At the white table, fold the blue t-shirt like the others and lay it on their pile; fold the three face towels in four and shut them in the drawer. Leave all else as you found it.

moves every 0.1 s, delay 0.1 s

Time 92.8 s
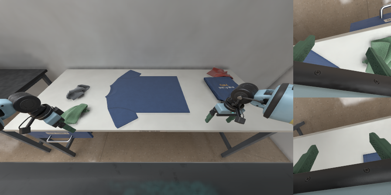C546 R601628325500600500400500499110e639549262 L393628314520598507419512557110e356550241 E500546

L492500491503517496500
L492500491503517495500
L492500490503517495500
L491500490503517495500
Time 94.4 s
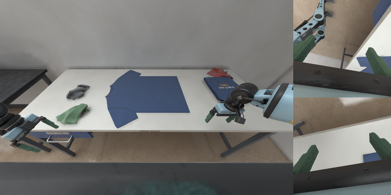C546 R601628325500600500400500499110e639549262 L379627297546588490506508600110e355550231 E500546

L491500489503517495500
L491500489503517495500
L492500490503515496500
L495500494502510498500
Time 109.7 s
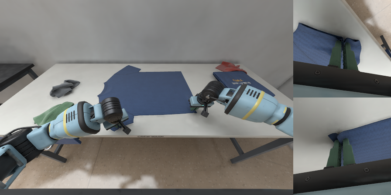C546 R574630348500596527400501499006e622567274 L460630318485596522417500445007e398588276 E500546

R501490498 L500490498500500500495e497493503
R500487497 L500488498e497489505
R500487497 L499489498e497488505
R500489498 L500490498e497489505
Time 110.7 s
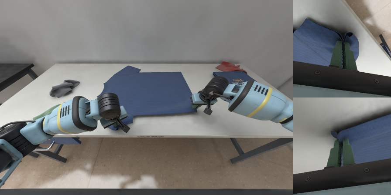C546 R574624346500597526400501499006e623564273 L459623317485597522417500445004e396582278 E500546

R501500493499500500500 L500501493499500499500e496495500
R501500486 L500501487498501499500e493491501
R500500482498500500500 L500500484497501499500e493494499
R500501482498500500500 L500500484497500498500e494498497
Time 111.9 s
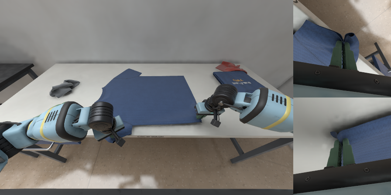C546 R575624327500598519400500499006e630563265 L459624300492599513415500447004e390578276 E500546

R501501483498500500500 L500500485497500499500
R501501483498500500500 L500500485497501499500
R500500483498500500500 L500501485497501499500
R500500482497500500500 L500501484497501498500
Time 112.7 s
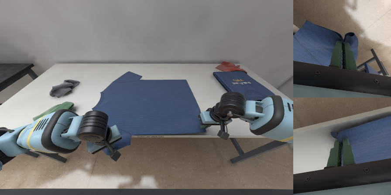C546 R575624313500599513400501499006e634562258 L460624287496600506415500448004e387580272 E500546

R500500483498500500500 L500500485497501498500
R500500482498500500500 L500501485497501498500e496499497
R500501483497500500500 L500501485497500499500e496499497
R501501484 L500500485498500499500
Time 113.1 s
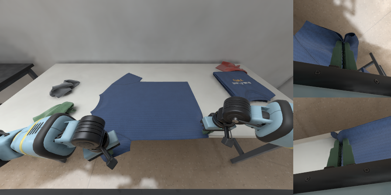C546 R575624305500599511400500499006e636561255 L460624280499600502414500449004e385581270 E500546

R500500490 L500500491
R500500496499500500500 L499500496499501500500
hold
L500500501
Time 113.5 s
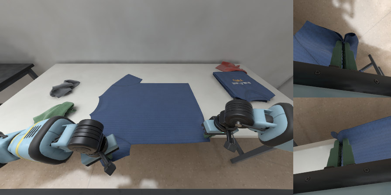C546 R575624302500600509400500499006e637561253 L460624277500600500414500450004e384581269 E500546

hold
hold
hold
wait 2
R500497500498500500500 L500490503499503499500
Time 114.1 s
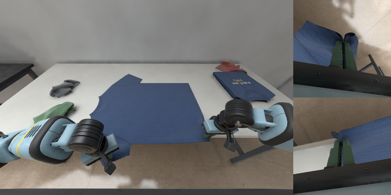C546 R575624302500600509400500499006e637561253 L460624277500600500414499450004e385581269 E500546

R500495501496500500500 L501481506498506499500
R500494503496500500500 L501479509498508499500
R500494505496500500500 L501480512498508499500e500481511
R500493506495500500500 L500480515498507499500e499475512
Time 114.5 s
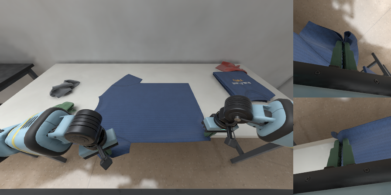C546 R575622303500600504400500499006e637560255 L460617280501600497409500458004e385578271 E500546

R500493508495500500500 L500480517498507499500e500478511
R500493509496500500500 L501480518498507499500e502484509
R500492509496500499500 L501479520498507499500e503481509
R500492510496500499500 L501480522498507500500e503477510
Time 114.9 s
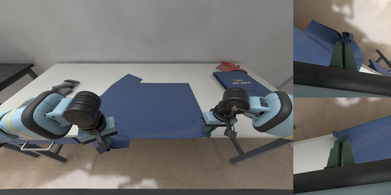C546 R575619306500600497400500500006e635560258 L460608287502600494406500467004e385569276 E500546

R500493510496500500500 L501481523498508500500e505481510
R500493511495500500500 L501482525498508499500e506487509
R500492512496500500500 L500482527499507499500e506483509
R500492513496500500500 L500483528499507500500e506478509
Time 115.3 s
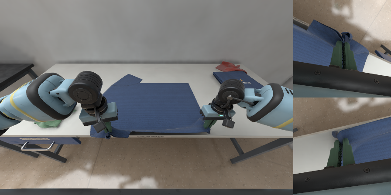C546 R575615311501599490400500500006e631559264 L460599299502600491402500479004e388559281 E500546

R500493512496500500500 L500483528499507500500e509482509
R500494513496500500500 L501484529498507500500e509485509
R500495513496499500500 L501486530498507500500e511482510
R500494514496500500500 L501487530498508500500e513482510
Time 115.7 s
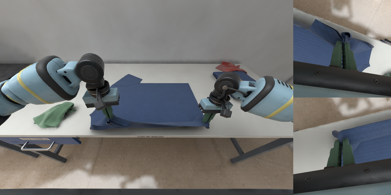C546 R575613316500599484400500499006e628559268 L460593310501599488401500488004e391553284 E500546

R500495513496500500500 L500489528499507499500
R500497508 L500494518500504500500
L500498507500502500500
hold
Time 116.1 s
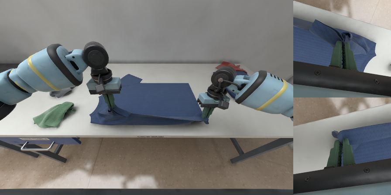C546 R575611320500598480400500499006e624559273 L461589319500599486400500496004e396548287 E500546

hold
hold
L500500499
R500500499 L500500498 B501500500
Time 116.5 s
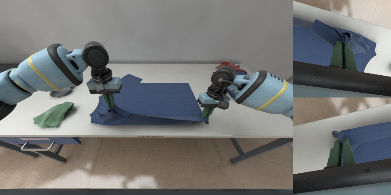C546 R575611320500598480400500499006e624559273 L460589320500599486400500496004e396548288 E500546

R500500497 L500500497 B503500500
R500500495 L499500496 B505500500
R500501494499500500500 L499500494 B507499500
R500501493 L499500492 B508499500
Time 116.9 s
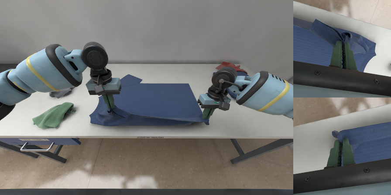C546 R575611319500598480400500499006e625559272 L460589318500599486400500496004e395548287 E500546

R500500491 L500500491 B509499500
R499499489 L500500490 B510499500
R499500488 L499500488 B511499501
R499500487 L499500487 B513499501
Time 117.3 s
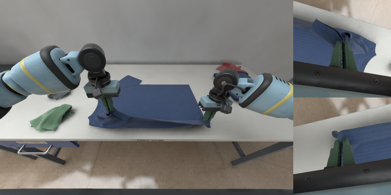C546 R574611315500598479400500499006e627559270 L460589314500599486400500496004e393549286 E500546

R499500486e507495493 L499500486 B514499500
R499500486e507496492 L500500486 B515499500
R499500485 L499500485 B515499500
R500500484 L499500485 B516499501
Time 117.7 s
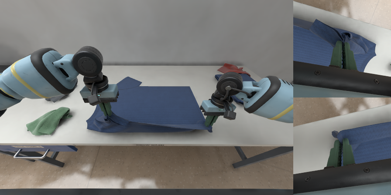C546 R574611308500598479400500499006e629558266 L460589308500599486400500496004e391549284 E500546

R500501483 L499501483 B516499501
R499500483 L499500484 B516499500
R499500483 L499500484 B517499500
R499500483 L499499483 B517498500
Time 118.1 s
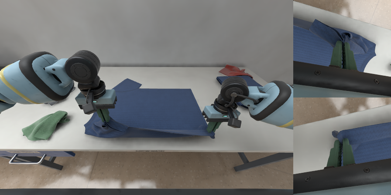C546 R574611300500598479400500499006e633558263 L459589300501599486400500496004e388550283 E500546

R499500484 L499500484 B516498501
R499500484 L499500484 B516499501
R499500484 L499500484 B516499500
R498500485 L498500485 B515499500
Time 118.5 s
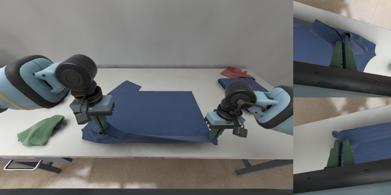C546 R573611293500598479400500499006e635558259 L459589293501599486400500496004e386550281 E500546

R499500486 L499500486e496497497 B514499500
R500500486 L499500487e496496497 B513499501
R500500487 L499500487 B512499500
R500500489 L499500489 B511499500
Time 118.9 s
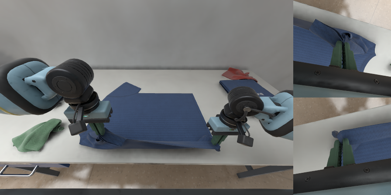C546 R573611288500598479400500499006e636557256 L458589288500599486400500496004e384549279 E500546

R499500490 L500500491 B510499500
R499500491 L500500491 B509499501
R500500493 L499500493 B507499500
R500500495 L499500495 B505500500
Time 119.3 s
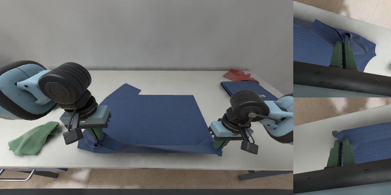C546 R572611284500598479400500499006e637557254 L458589284500599486400500496004e384549279 E500546

R500500496 L500500496 B504500500
R499499497 L500500497
R500500499
hold
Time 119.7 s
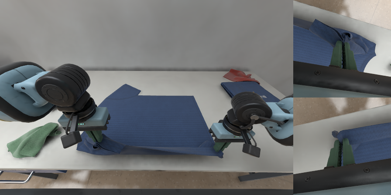C546 R572611282500598479400500499006e638557253 L458590282501599486400500496004e383549279 E500546

hold
hold
hold
hold
hold
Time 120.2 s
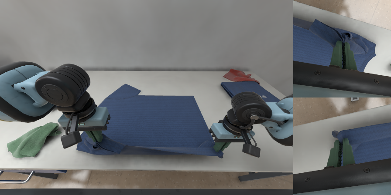C546 R572611283500598479400500499006e638557253 L458590282501599486400500496004e383549279 E500546

hold
hold
hold
hold
R500502507496500500500 L500504515496503500500
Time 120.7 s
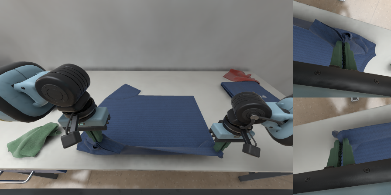C546 R572611283500598479400500499006e638557253 L458590282501599486400500496004e383549279 E500546

R501504515492500500500 L501508531492506500500
R501506518490500500500 L501513537491507500500
R501506516491500500500 L501514534492507500500e513502510
R500506513492500500500 L501515530492507501500e515496511
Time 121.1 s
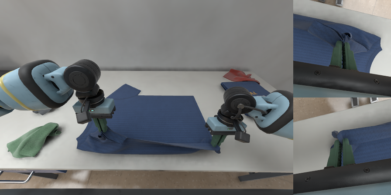C546 R573613288500595468400500500006e635559258 L458593294499597475400500504004e387552281 E500546

R500507512492500500500 L501516529493507501500e517496512
R501508513491500500500 L501518529492506501500e520497513
R500509513491500500500 L501519528492506501500e522499513
R500508512492500500500 L502518527493507501500e524500513
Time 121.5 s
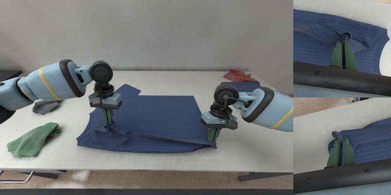C546 R573617295500589455400500500006e629562266 L459602308495592462401500514004e397550288 E500546

R500509510492500500500 L501520524493507501500e527499514
R501509510491500500500e487502515 L501521523492506502500e529501513
R500508510491500500500e487497516 L501520521492506502500e531502512
R500508509492500500500e487498515 L501521519493507502500e533503511
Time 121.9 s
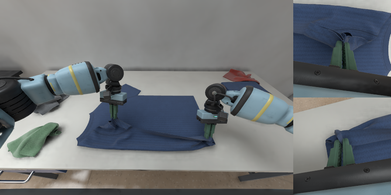C546 R573620299500582443400500500006e623563273 L459610318489586451403501524004e409551294 E500546

R501509508492500500500e486501514 L501521518493507503500e534507509
R501509507492500500500e486502513 L501521515493506503500e536513508
R500508506492500500500e486502513 L501522513493506503500
R500506505492499500500e486501512 L501520511493507503500
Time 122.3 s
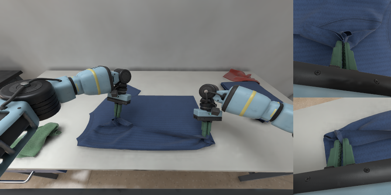C546 R573624302500576435400500500006e619564277 L460618324482581444405500531004e420554297 E500546

R500506503491499500500e485502512 L501519508492507503500
R500504502491500500500e486502511 L501514505492507504500
R501503501492500499500e488502509 L501511503493506504500
Le526505498
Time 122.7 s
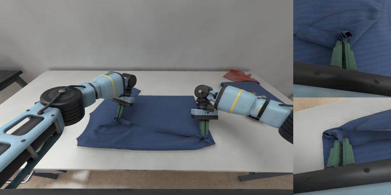C546 R573626303500566425400500500006e613564282 L460625327473572437408500540004e438561298 E500546

R500500500499500500500
L499500501501501500500
L500501500
hold
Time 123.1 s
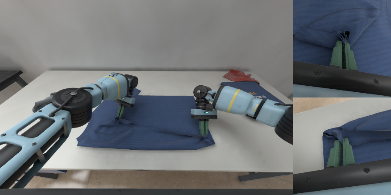C546 R573626303500565424400500500006e611565283 L460626328470571436409500542004e445563297 E500546

hold
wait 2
R500500500500500500539 L500500500500500500540
R500501500499500500500 L500500500499500500540
L500500500499500500532
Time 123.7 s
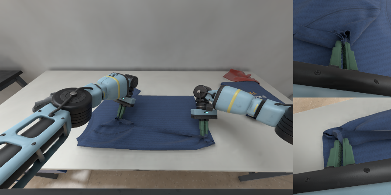C546 R573626303500565424400500500007e611565283 L460626328470571436409500542013e444563297 E500546

R500500500 L500500500500500500500
hold
L500500500
hold
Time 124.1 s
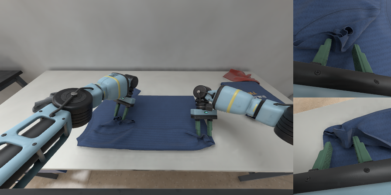C546 R573626303500564423400500500045e611565283 L460626328470571436409500542045e445563297 E500546

hold
hold
R500499503502500500500 L500498502502500499500
R500496507503500500500e500492502 L502496505504500498500
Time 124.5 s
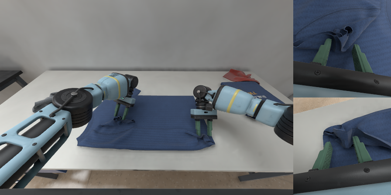C546 R573626303500565424400500500045e611565283 L460626328471572437409500542045e444562297 E500546

R500494510504500500500e499488504 L502494508506500497500
R500494510505500500500e499488504 L502494508506500497500
R500494510505500500500e500490502 L502493509506500497500
R500494511505500500500 L503493509506500497500
